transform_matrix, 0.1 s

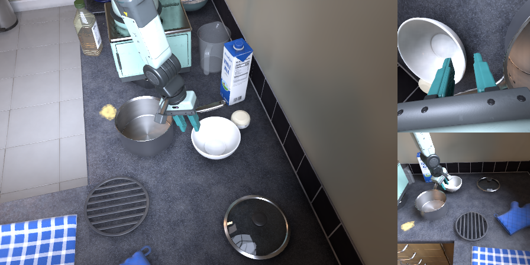R 364 58 92, 14 28 -95, -43 -85 -31, 34. Camera 975 -74 884, -58 15 -80, 24 97 1
matrix: 0.892 -0.431 0.137 0.364 -0.453 -0.847 0.279 0.058 -0.004 -0.311 -0.951 0.092; gripper: 0.034

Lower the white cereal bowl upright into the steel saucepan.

matrix: 0.892 -0.431 0.138 0.367 -0.453 -0.847 0.278 0.065 -0.003 -0.310 -0.951 0.073
